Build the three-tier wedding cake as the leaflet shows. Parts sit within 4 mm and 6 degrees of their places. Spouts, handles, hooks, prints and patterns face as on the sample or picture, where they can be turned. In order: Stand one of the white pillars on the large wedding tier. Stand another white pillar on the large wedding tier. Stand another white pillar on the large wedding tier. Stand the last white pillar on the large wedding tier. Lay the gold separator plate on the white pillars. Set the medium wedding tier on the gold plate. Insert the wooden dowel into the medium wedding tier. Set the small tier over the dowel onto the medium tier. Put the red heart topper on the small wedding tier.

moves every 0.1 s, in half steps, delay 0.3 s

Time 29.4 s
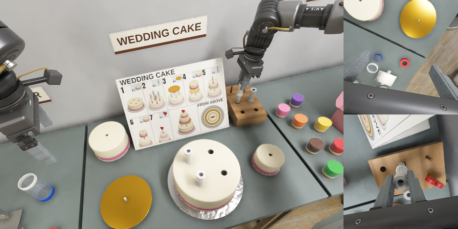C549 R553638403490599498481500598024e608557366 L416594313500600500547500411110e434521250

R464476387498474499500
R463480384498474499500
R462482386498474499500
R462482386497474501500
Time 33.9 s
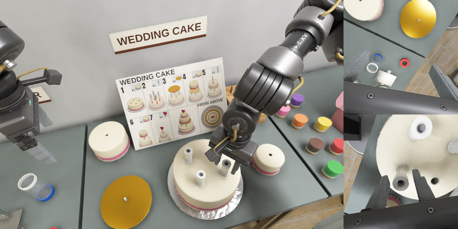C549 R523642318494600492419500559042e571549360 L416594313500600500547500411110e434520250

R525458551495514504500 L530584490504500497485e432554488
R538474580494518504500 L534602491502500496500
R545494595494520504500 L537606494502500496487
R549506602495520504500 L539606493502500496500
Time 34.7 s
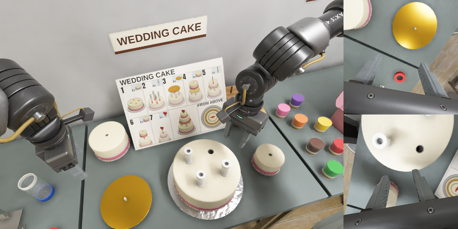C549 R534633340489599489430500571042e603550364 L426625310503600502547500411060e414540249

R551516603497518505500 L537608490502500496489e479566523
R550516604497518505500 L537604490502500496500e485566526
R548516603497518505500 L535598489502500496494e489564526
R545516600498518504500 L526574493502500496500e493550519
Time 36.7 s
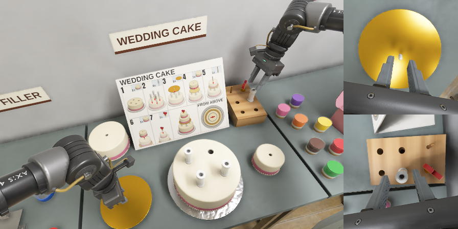C549 R568644410472595490466500594042e623566365 L441667306509600504547500412025e407565258

R503540499
R500530500
R500516500
hold
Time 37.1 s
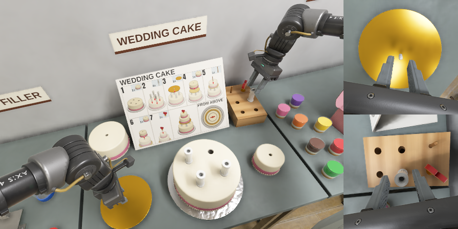C549 R568652409472595490466500594042e624570366 L441667306509600504547500412025e407565258

R500500500
R500500500500500500460
R500500500500500500460
R500500500498500499461
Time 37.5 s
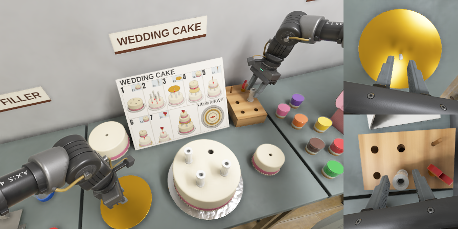C549 R568655409472595490466500594042e624572367 L441667306509600504547500412025e407565258

hold
hold
hold
R501482498
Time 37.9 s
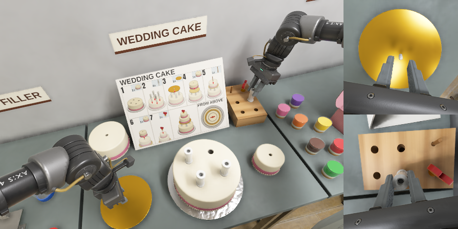C549 R568655410472595490466500594024e623572367 L441667306509600504547500412025e407565258

R501462498
R498438499
R496426495e497454489
R482426477
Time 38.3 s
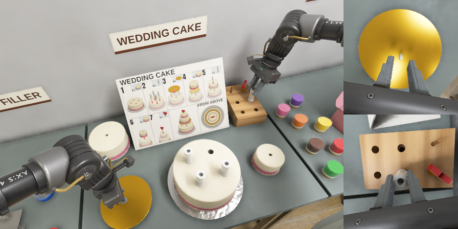C549 R568650409472595489466501594024e624570366 L441667306509600504547500412025e407565258

R467434454
R450450431
R441462418500500500500
R436472411
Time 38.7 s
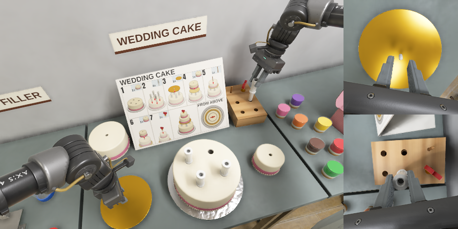C549 R565637405472596490466500594024e624562364 L441667306509600504547500412025e407565258

R434474410
R433478407e485484499
R433480407e478480500
R431482406e470480502
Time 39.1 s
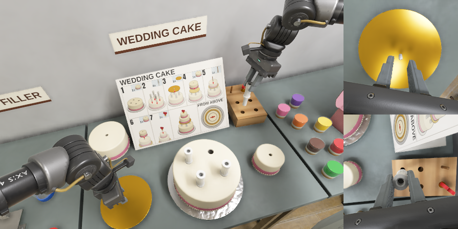C549 R552631388472596491466500594024e625559363 L441667306509600504547500412025e407565258

R433482407e460482504
R433484407e451480504
R433486407e445480503
R431488406e436478503
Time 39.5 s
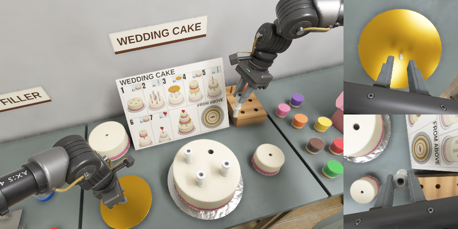C549 R537626367472596491467500594024e619555363 L441667306509600504547500412025e407565258

R433490407e428478499
R435496412e425478497
R441504418
R455512439
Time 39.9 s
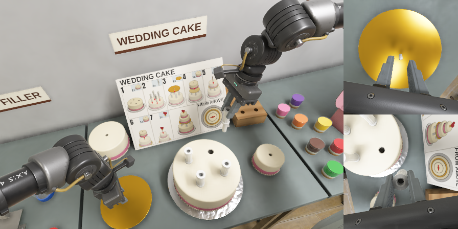C549 R525624351472596491466500594024e606551364 L441667306509600504547500412025e407565258

R473518461
R489512483
R498506495
hold
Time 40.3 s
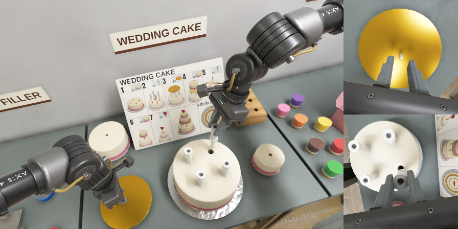C549 R515626338472596490466500594024e593549364 L440667306509600504547500412025e407565258

R500500500
hold
R500504500
R502514501
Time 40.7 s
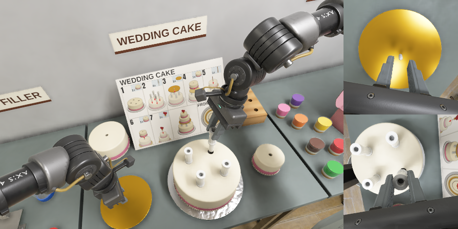C549 R515627337472596490466500594024e592550364 L441667306509600504547500412025e407565258

R502522501
R502526501
R500534500
R500544500
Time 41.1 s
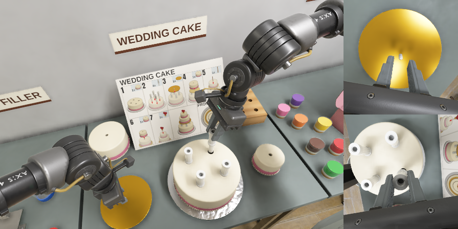C549 R515630338472596490466500594024e592551365 L441667306509600504547500412025e407565258

R500550500
R500550500
R500542500
R498536499
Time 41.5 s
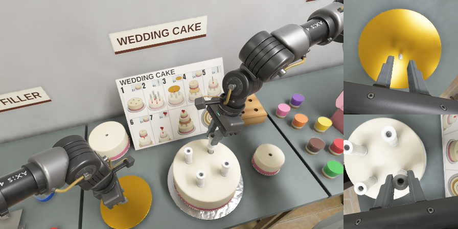C549 R515637338472596490466500594024e590556367 L441667306509600504547500412025e407565258

R498526499e492510503
hold
hold
hold
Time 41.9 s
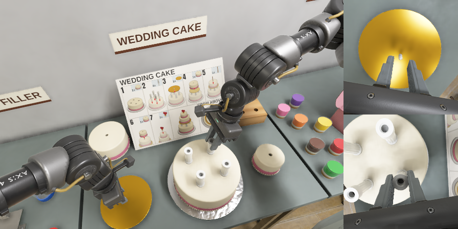C549 R515642337471595491466499594024e589560368 L441666306509600504547500412025e407565258

hold
R498510499498500499518
R500502500
R497498501
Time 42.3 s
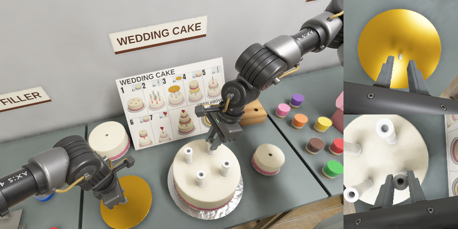C549 R515642338472595490466500594024e589559367 L441667306509600504547500412025e407565258

R500492500
hold
hold
hold
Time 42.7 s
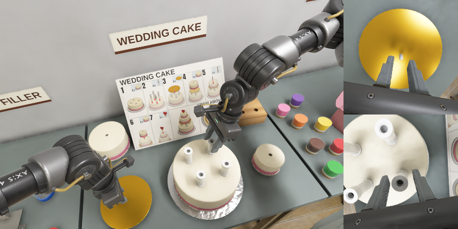C549 R514642337472595489466501594042e589559367 L441667306509600504547500412025e407565258

hold
hold
hold
R500482500 L500516500
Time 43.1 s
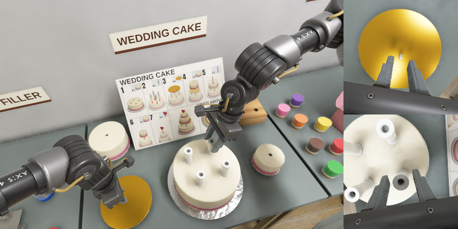C549 R514642337472595489466500594042e589559367 L441667306509600504547500412025e407565258

R504462505501500498500 L500532500
R525452522504496493500 L500542500
R550454543507492486500 L501542498500500500474
R573468564507488481500 L503526499
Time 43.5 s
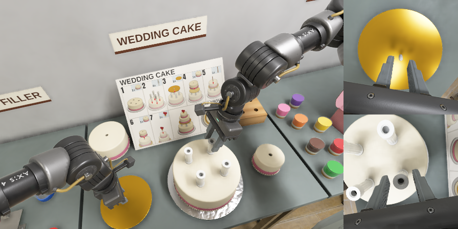C549 R515638338472596490466500594042e590557367 L441670306509600504547500412025e407568259

R585484575507488481500e555478490 L502510501
R591496581507488481500e556486493
R593500582509490482500e549480487
R588504579509490482500e540476484
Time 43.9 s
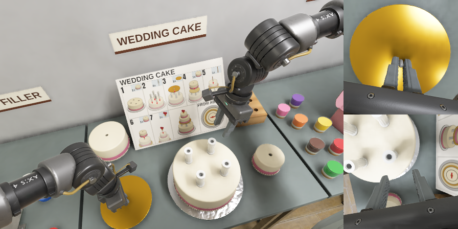C549 R530631351485599493459500591042e599551364 L441675306509600504547500412007e407572260

R582504576509490482500e534480486
R564504560507492486500e524492492
R546502542505494491500
R523502521505498496500
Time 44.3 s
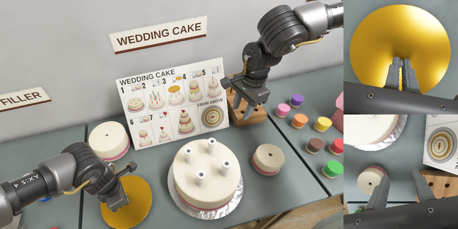C549 R548632366497600498452501588042e609547362 L441675306509600504547500412007e407572260

R507500508
R500500500501500498500
hold
hold
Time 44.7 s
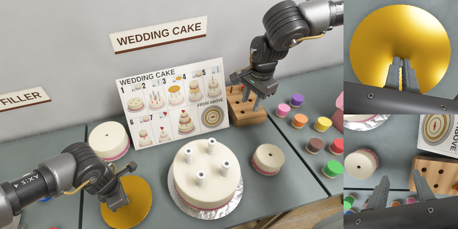C549 R552632370500600500451500587042e611547361 L441675306509600504547500412007e407572260

L502484501502500496500
L504466500505500491500
R500500500 L512438504507500481500e483468458
L520416506508500475500
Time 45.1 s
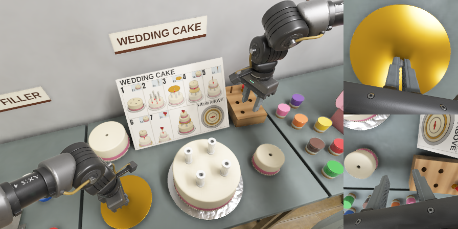C549 R552632370500600500451501587042e611547361 L441675306509599504547500412007e406572260

L526400507509500469500
L530396507511500465500
L532394508513500466500
L531394509513500466500e485480443
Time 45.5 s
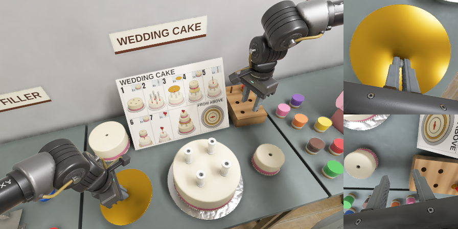C549 R552632370500600500451500587042e611547361 L444659307525596510547497412007e402565250

L531398509512500468500e488484449
L529406508511500470500e489492456
L523426507508500475500e491498466
L515448506506500483500
